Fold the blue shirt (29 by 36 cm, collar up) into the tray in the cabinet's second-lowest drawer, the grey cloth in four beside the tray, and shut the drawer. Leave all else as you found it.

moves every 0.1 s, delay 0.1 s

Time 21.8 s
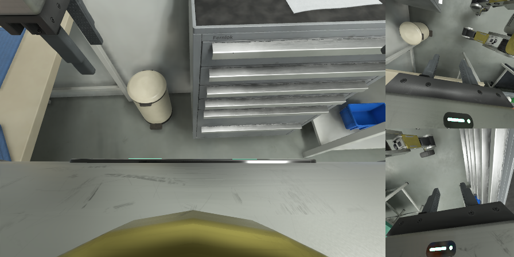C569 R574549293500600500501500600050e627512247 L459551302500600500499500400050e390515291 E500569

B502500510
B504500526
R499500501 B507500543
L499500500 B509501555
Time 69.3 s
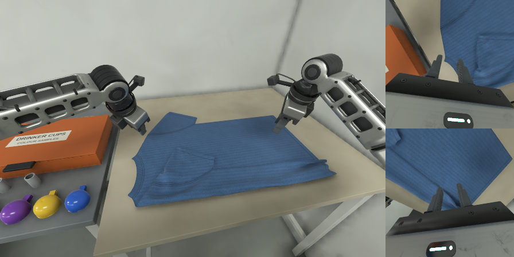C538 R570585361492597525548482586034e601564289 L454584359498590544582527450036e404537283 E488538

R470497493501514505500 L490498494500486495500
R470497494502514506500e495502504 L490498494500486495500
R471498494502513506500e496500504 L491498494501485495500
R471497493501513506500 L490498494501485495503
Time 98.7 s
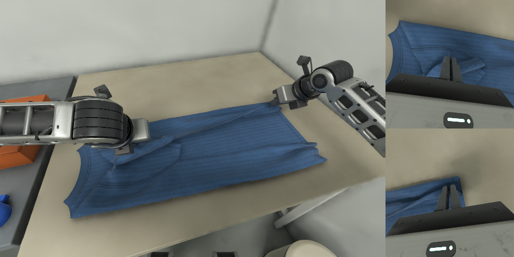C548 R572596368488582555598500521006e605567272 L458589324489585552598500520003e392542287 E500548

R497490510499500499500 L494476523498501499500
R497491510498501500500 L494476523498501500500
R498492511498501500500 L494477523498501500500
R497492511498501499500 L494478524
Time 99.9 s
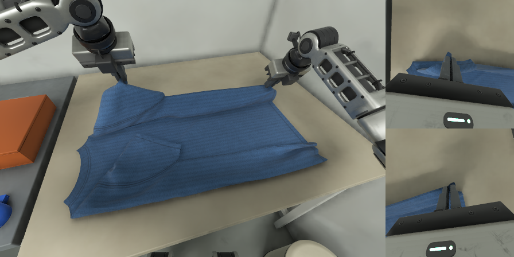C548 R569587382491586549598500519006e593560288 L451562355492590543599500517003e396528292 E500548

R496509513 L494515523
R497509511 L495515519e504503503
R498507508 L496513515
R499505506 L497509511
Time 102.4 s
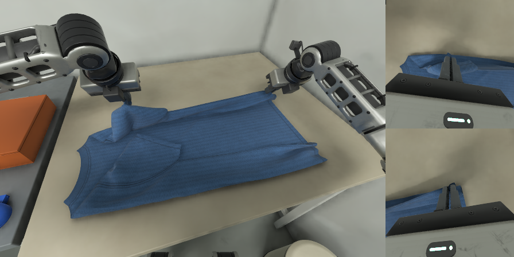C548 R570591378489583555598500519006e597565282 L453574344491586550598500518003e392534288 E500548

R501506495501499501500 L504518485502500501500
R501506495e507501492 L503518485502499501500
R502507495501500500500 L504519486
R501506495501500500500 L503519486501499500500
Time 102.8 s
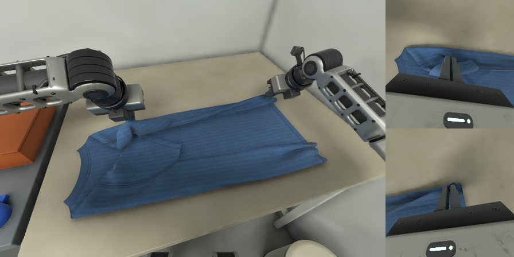C548 R570594376488582556598500521006e600566278 L455582338490584553598500518003e391538287 E500548

R501507495 L503519486501499500500
R502506495501499500500 L503519486501499500500
R502506495 L504519486501499500500
R501506495501500500500 L504518486502499500500
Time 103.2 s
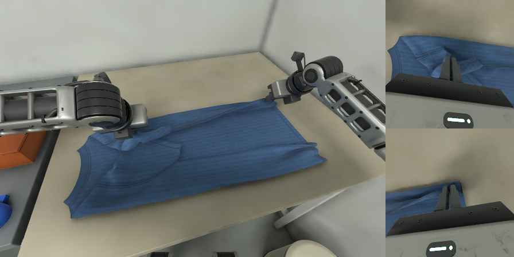C548 R571596374488581557598500521006e601567276 L456589333489583554598500520003e392543286 E500548

R501505496501500501500 L503516488501499501500e503507501
R501505496 L503514490501499501500e503505502
R501504497 L502511492
R501503498501500500500 L501508494
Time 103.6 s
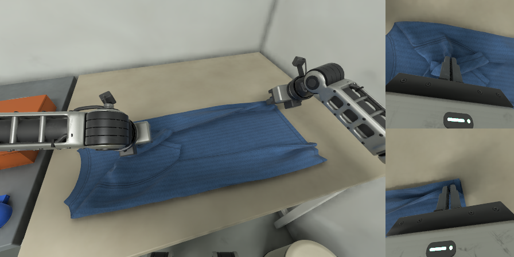C548 R571599372487580558598501521006e603568273 L458597326488582556598500521003e393546286 E500548

L501504497
hold
hold
hold
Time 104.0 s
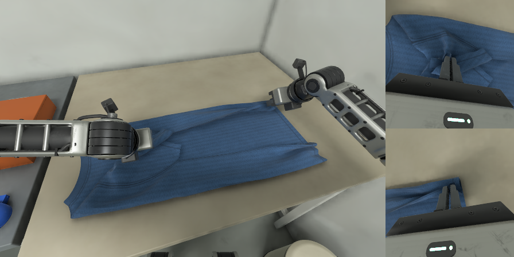C548 R572600371487580559598500521006e603569272 L458599325488582556598500521003e393548286 E500548

R500502500500500500506 L500501500500500500510
R500503500500500500510 L500502500500499500513
R500503499499500499500 L500502499
R500502498498500499500 L500501498498500499500
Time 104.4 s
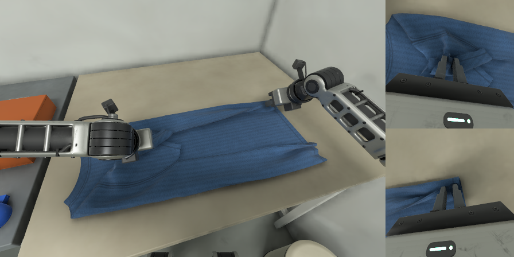C548 R572600371487580559598500521016e603569272 L458600325487582556598500522016e393548286 E500548

R501502496496500499500 L501501496497500499500
R502502493495499499500 L502501494496500499500
R503501489494499499500 L503501488493500498500
R504501485492500498500 L504500483491500498500
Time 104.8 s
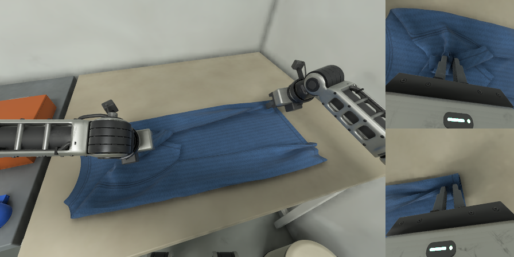C548 R572601369488583554598500522016e603568272 L459600322489585551598500522016e393548286 E500548

R505501482491500498500 L505500481491500498500
R505501482491500498500 L505500482491500498500
R505500483491500498500 L505500482491500498500
R504500483491500498500 L505500481491500498500
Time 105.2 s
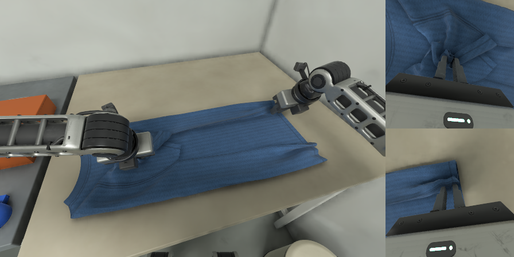C548 R574602361490590543598500522016e605566272 L460600314491592539598500522016e393548286 E500548

R505500482491500498500 L505500481491500498500
R505501482491500498500 L505500481491500498500
R505501483491500498500 L506500481491500498500e500499502
R505501483490500498500 L506500481491500498500e500499502
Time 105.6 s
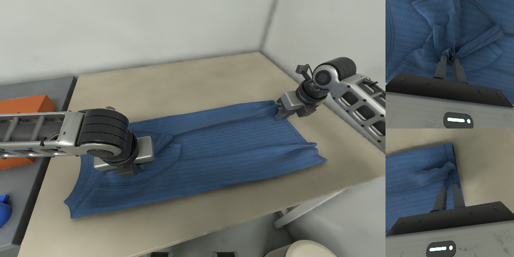C548 R576602353493595530598500522016e607564271 L463600306494596527598500522016e394549286 E500548

R505500482490500498500 L505499482491500498500e501500501
R505498483492500498500 L504497482491500498500e501498501
R504489486495500498500 L501491486e497496500
R504478488497500499500 L496483491498500499500
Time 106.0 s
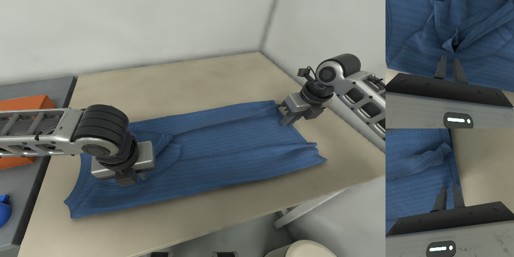C548 R578601346496598518598500522016e608563271 L465599298497599514598500522016e394548287 E500548

R504470491498500500500 L487473495
R506467492497500500500 L478466499499500500500
R507467491496500499500e506483504 L470464501498500500500
R508469489496500499500e509477502 L463464502497500500500
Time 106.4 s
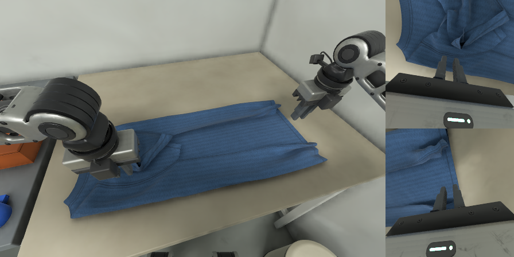C548 R580588342496599514598501522016e610559272 L458587297498599513598500522016e389542283 E500548

R510472487495500499500e512474498 L458466502497500500500
R511476486495500499500e511474498 L456470502498500500500
R509482488495500499500e509479497 L462477501498500500500
R507487491496500499500e506483498 L471483501498500500500
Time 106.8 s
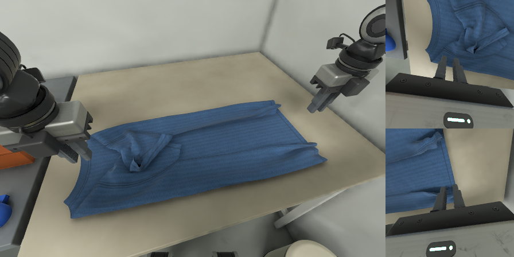C548 R585576336498600507598500522016e614548272 L440573297498600509598500522016e376533267 E500548

R505492494e504488498 L479488501
R504494495498500500500e503492498 L486492501499500500500
R502497497499500500500e502497498 L493496501
Re501499499
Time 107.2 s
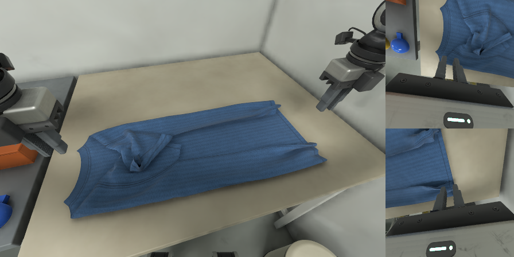C548 R586573334499600504598500522016e617543270 L432568298499600507598500522016e372530258 E500548

L500500500
hold
R500500500500500500503 L500500501500500500503
R500502496 L500501509501498501500
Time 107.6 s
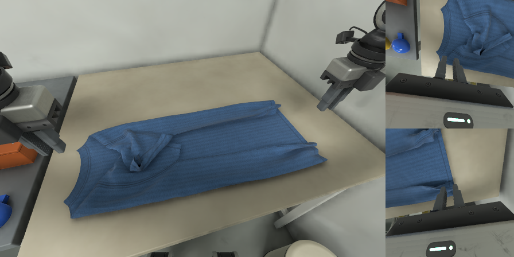C548 R587573333499600503598500522017e617542270 L431568298499600507598500522017e372530257 E500548

R500503492501500500503 L499502518503495501503
R500505488502500500500 L499502528505492502500
R500506485503499501504 L499502534506491503504
R500507484503499501500 L499502536506490503500
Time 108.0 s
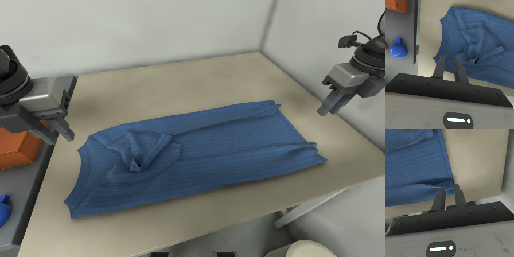C548 R587574329499600506598500522026e619542267 L431568307496599512595501530026e374531262 E500548

R500507484502500501504 L499502536506490502504
R500506484502500501500 L499502537506490502500
R501506484503500501504 L499502537506491503504
R500507484 L499502536506491503500e513499520
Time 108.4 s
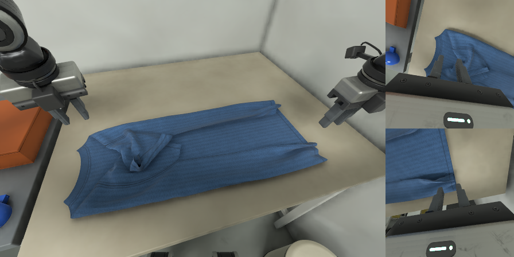C548 R587577322498599510597500523034e623541258 L431569323490598519590501544034e378532271 E500548

R500507485502499501500 L499502535506491502500
R500506487502499500500 L499502530506492502500
R500504490502499500500 L499501522504494502500
R500502494 L500500512502497501500
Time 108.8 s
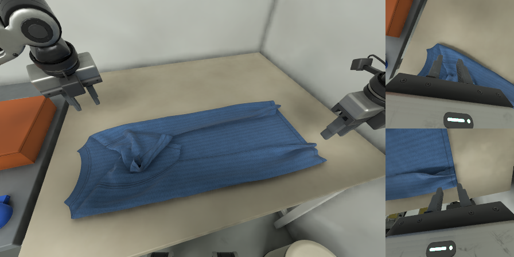C548 R586581316497599513597500524034e626538249 L430571337483595525583500555034e384533279 E500548

R500500498500500500503 L500500504501499500500
R500500500
hold
hold
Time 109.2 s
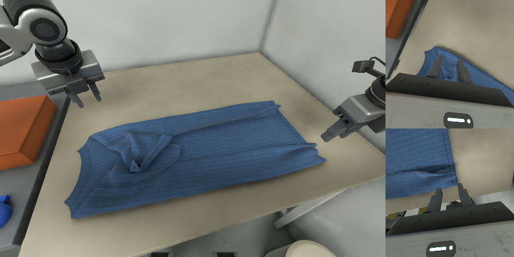C548 R586581315497599514597500524037e627537248 L430571339483595525582500557034e385534280 E500548

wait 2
L501500500 B500500499
R499500501 B500500497
L502500501 B500500496
R499500502 L502500502 B500500496
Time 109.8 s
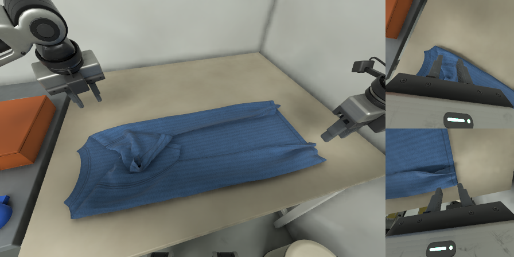C548 R586581315497599513597500524037e626537248 L431571339483595526582500557034e385534281 E500548

R498500503500499500500 L502500501 B500500495
R496500504 L502500501500501500500 B499500493
R496500504500499500500 L503500501 B499500492
R496500504 L503500502 B500500491
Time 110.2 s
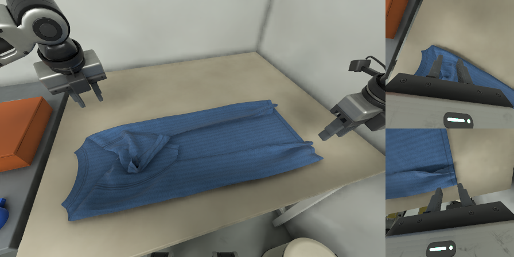C548 R585581317497599513597500525037e626538250 L431571339483595526583500556034e386534281 E500548

R495500505500498500500 L502500502 B500500490
R494500506 L502500502500501500500 B500500488
R493500506500498500500 B499500487
R492500507500498500500 L502500501 B499500487
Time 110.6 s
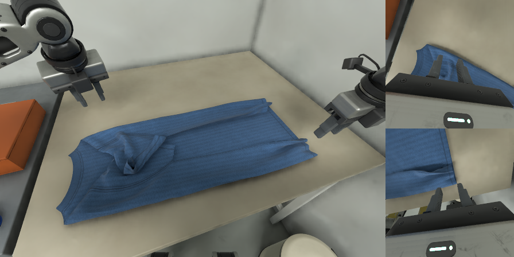C548 R583581319497599513596500527037e625540253 L433571340483595526583500555034e387534282 E500548

R491500508500497500500 B499500486
R491500508500497500500 L501500501 B500500485
R490500508500497501500 L502500501500501500500 B499500484
R489500509500497501500 L502500501 B499500483
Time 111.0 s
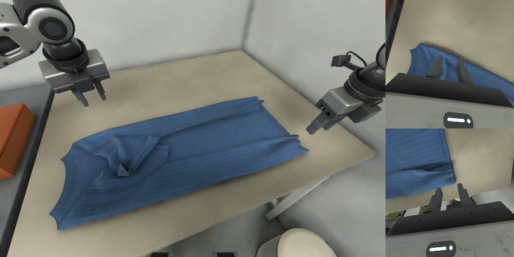C548 R580581322496599513595500531037e623543258 L433571340483595526583500555034e387534283 E500548

R489500509500497500500 L502500501 B499500482
R488500510500497499500 L502500501 B500500481
R486500511500497500500 L502500501 B499500481
R486500510500496500500 B499500480
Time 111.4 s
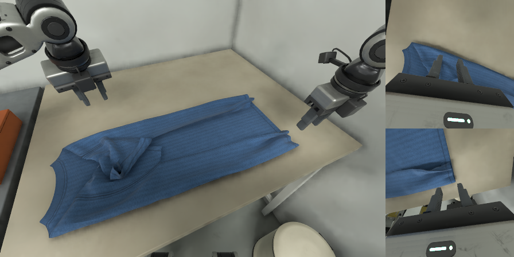C548 R575581326495599513594500535037e620545264 L434571341483595526584500554034e388534283 E500548

R485500510501496500500 L501500500500501500500 B499500479
R485500511501496500500 L502500501 B499500478
R484500511500496500500 B499500478
R483500511500496500500 B499500478
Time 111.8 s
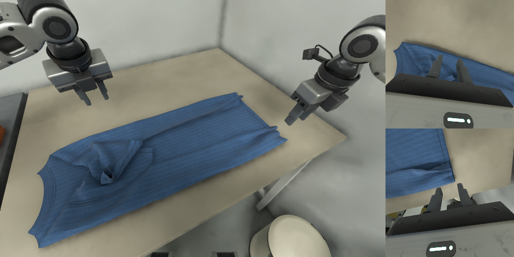C548 R568581331494599513591500540037e615547271 L435571341484595526584500554034e388534284 E500548

R482500511500495500500 L500500501 B499500477
R482500511500495500500 L501500501 B499500476
R482500511500496500500 B499500476
R481500511500496500500 L501500500 B499500476
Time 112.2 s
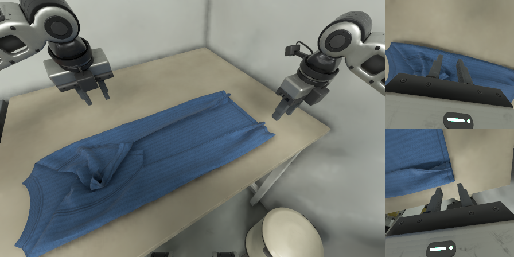C548 R561581336493599512588500547037e610549278 L435571342484595526584500554034e388534284 E500548

R480500510500495500500 B499500476
R480500510500495500500 B499500475
R480500510500495500500 L501500500500501500500 B499500475
R479500510500495500500 B499500475
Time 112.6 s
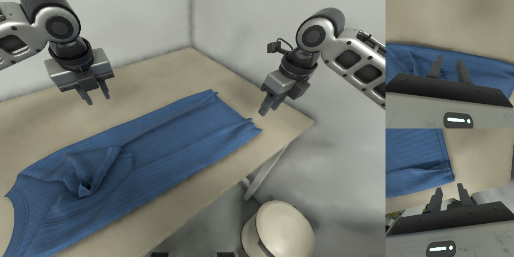C548 R552581340493599511585500553037e603550285 L435571342484595526584500554034e388534284 E500548

R478500509501495500500 B499500475
R478500509501495500500 B499500475
R479500509500495500500 B499500475
R478500508500495501500 B499500476
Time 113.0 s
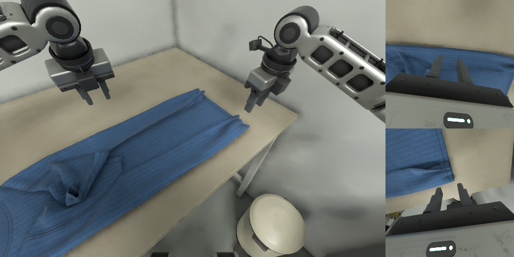C548 R543581345492599511581500559037e596550291 L436571342484595526585500553034e389534284 E500548

R478500507500495501500 B499500476
R478500507500495500500 B499500476
R478500507500495500500 B499500476
R478500506500495500500 B499500476
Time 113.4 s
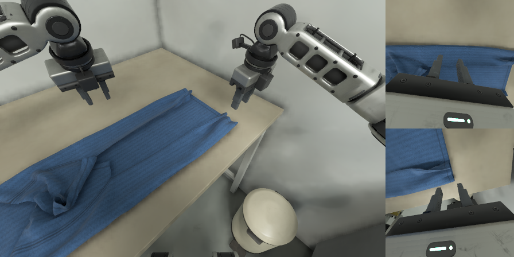C548 R533581348491599510576500565037e588550295 L436571342484595526585500553034e388534284 E500548

R479500506500495500500 L499500500 B499500476
R479500506500496500500 B499500477
R479500505501496500500 L499500500 B499500478
R478499504501495500500 L499500499500499500500 B499500478
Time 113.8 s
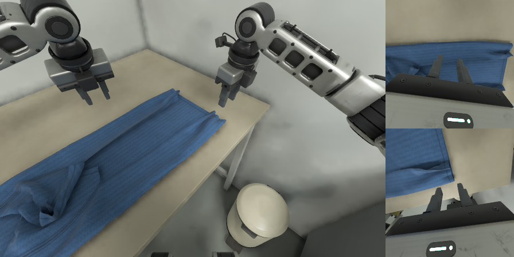C548 R524581351490599509571501570037e580549299 L435571342484595526585500553034e388534284 E500548

R479499504500495500500 L499500499 B499500478
R480500504500496500500 L499500500 B499500479
R480500503500496500500 L498500500 B499500480
R480500502500495500500 L498500499 B499500481
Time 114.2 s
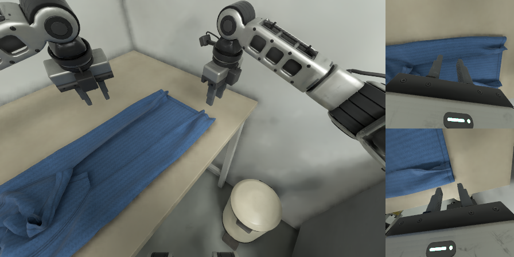C548 R515581353490599509566500575037e572548302 L435571341483595526584500554034e388534284 E500548

R481500502500496500500 B499500482
R482500502500496500500 L499500499 B499500483
R483500502500496500500 L498500499500499500500 B499500483
R484500502500497500500 B499500484
